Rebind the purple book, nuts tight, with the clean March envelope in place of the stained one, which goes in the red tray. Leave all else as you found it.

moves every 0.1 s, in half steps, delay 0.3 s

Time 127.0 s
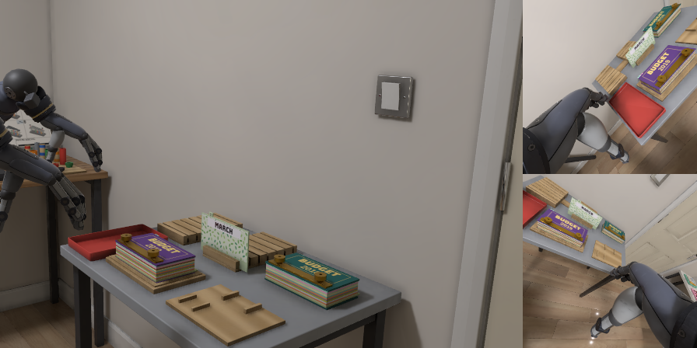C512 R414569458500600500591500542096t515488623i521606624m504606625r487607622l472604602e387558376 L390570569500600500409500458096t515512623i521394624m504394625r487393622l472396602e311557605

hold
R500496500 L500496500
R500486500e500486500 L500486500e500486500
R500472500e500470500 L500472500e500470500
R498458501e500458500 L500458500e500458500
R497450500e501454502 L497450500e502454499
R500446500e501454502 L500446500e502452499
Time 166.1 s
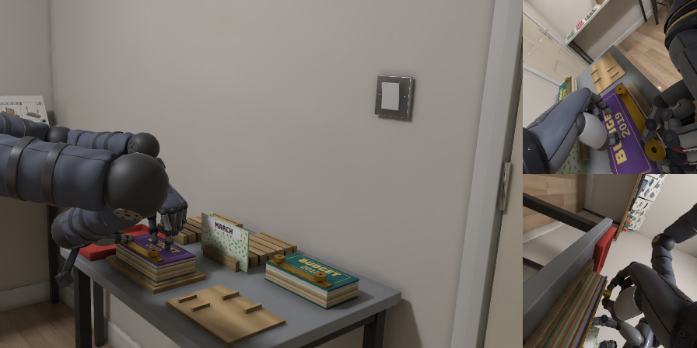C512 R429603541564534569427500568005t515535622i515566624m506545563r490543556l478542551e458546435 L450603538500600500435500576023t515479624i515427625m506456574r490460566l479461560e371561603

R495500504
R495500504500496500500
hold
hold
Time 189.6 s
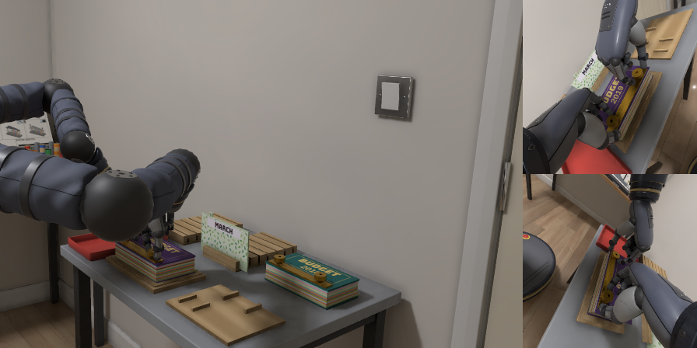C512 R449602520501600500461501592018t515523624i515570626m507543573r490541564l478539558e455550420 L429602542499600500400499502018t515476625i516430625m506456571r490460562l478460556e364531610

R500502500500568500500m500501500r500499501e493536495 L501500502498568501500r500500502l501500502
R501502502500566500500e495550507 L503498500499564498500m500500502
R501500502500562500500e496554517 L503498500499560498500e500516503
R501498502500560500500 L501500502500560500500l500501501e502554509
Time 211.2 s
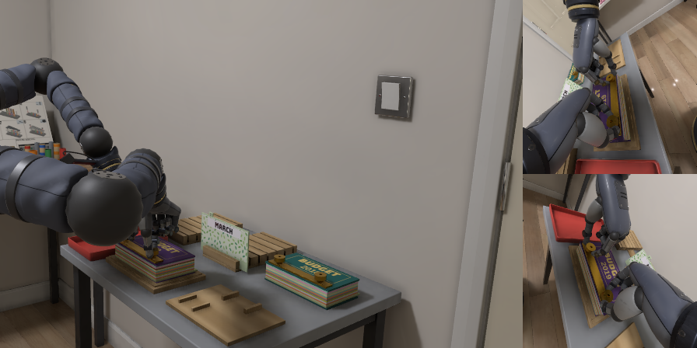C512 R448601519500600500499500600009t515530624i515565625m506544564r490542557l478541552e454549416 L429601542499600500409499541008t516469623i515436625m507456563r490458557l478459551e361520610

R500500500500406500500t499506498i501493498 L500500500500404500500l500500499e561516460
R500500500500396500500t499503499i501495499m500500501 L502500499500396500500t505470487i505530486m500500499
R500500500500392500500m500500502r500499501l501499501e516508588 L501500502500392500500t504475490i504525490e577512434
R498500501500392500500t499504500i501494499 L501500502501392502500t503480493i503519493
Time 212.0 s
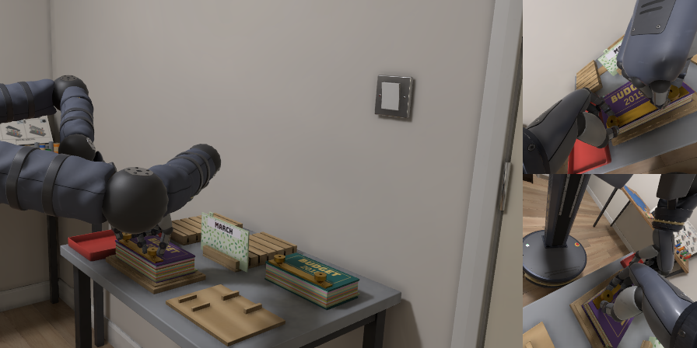C512 R448601520500600500402500518010t515529624i516563625m506544566r490542559l479540553e458552443 L429601543501600499444500417008t515469623i516437625m507455563r490457556l478458551e384530593

R499500498499496498500t500498500i501503500 L500500500500496500500t500502500i501498500
Rt499497500i500504500 Lt500503500i501498500
Rt500497500i500504500 Lt500503500i500497500
Rm500500501 Lt500504500m500500501r500500501l500500501
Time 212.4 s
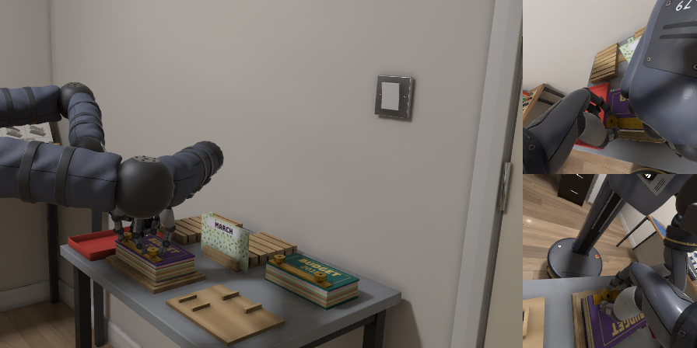C512 R448601520499600500400499495012t515528624i516566625m506544565r490542559l479540554e458550449 L429601543500600500464500407011t515471624i518435625m507455563r490457556l478458551e387532589

R500500500502508499500t500498500m500499504r500500502l500500502 L497500500500508500500t500504500i498499500m500501506r500500503l501501504
R500500500500528500500i499501500m500500506r500499505l500500503 L499500498500528500500i498499500m500501508r500501504l501501503e487484516
R500500500500550500500m500500506l500500503 L500500500500550500500i498498500m499501507r500502506l501502505
R500500500500576500500t500499500m500500504r500499503l500500503 L500498500500576500500m499500506r500501504l500500503
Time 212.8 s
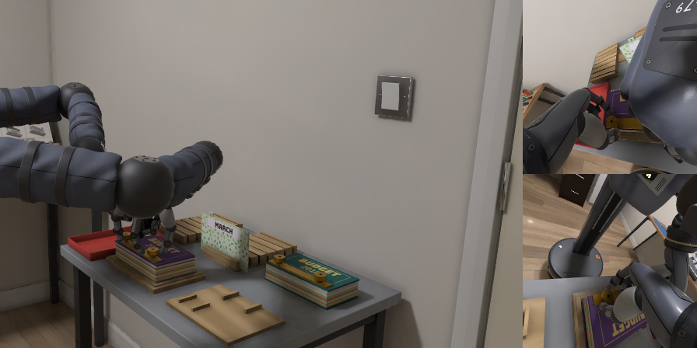C512 R448601520500600500400500495017t515525624i516569625m506544566r490542559l479540554e458550449 L429601543500600500464500407016t515475624i518432625m507455563r490457556l478458551e387532589

R500500500500594500500m500500502r500500502e493496413 L498500501498594501500r500499503l500500503e442478561
R499498498500604500500m500500502r500500502 L498498501499604498500r500500502l500500502
R499498498502606499500l501500501 L497498500499606498500i499500500r500500502e423484566
R499500498502600499500 L500498500500600500500m500500501
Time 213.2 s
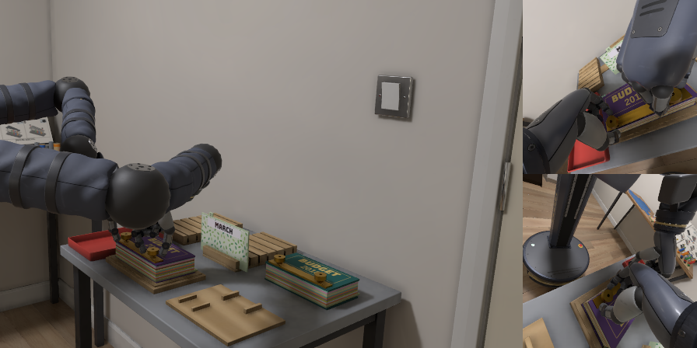C512 R449601520500600500408500539018t515524624i515570625m506543573r490540564l478540558e458551440 L429601543500600500427500431018t515477624i516430625m506457572r490459562l478460556e382529594

R500498500503592500500 L500498500499592498500r500500501l501500501e439484540
R498500501501580502500l500499501 L500500500499580498500r500501501
R498500501501568502500 L500500500497570500500e472468510
R500500500500562500500e495504488 L501500502498562501500r500501501l500501501
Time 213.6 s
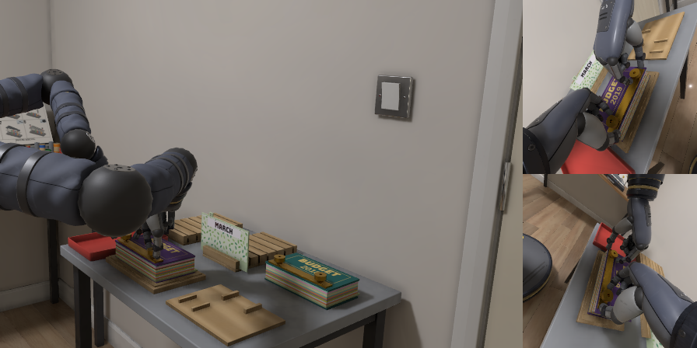C512 R449601519501600500459501591018t515524624i515570625m507543574r490540566l479540559e455548422 L429601542499600501400499499019t515477624i515430625m506457574r490459565l478460558e367525607

R500500500500560500500e496526495 L501498502500560500500
R500500500500556500500e495546504 L503498500499554498500
R500500500500552500500e498548510 L504498502499550498500e496524511
R501500502500550500500e497544515 L501500502500550500500e492568525
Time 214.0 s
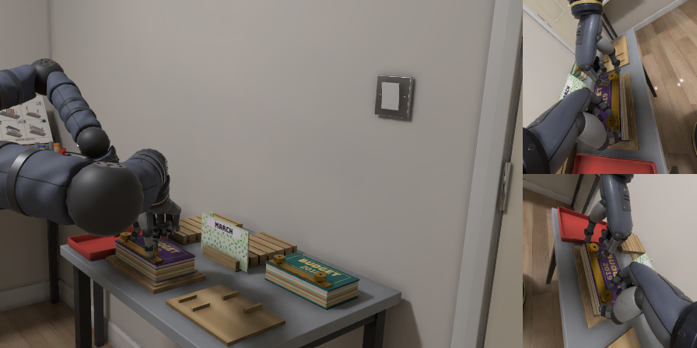C512 R448601520500600500513500599018t515524624i515570625m507543574r490540566l478539560e454548416 L428601543499600500415499553019t515477624i515430625m506457574r490460566l478461560e361517609

R501500502500550500500e499540521 L498502501500550500500e493586524
R498500501500560500500 L498500501500560500500e503602513
R499500498498578501500 L499500498500578500500e514612499
R500500500500588500500t500504500i500495500 L500500500500590500500t500496501i500505500
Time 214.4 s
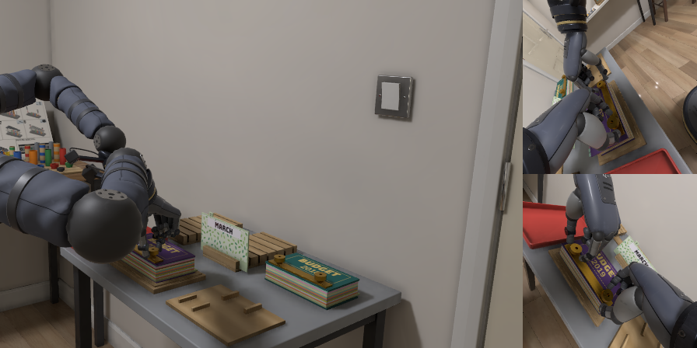C512 R449601520500600500549500587018t515524624i515570625m507543574r490540566l478539560e453558419 L429601543499600500440499580019t515477624i515430625m506457574r490460566l478461560e360527612

R501500502499590498500 L500502500499592498500
R500500500499580498500i500495500 L500500500499580498500t500496500i500505500
R497500500497548500500 L499500498500550500500t500491498i501509498
R498500501497512500500t502519494i503480493m500500498r500500498l500500499 L500498500502512499500t500499500i500501500
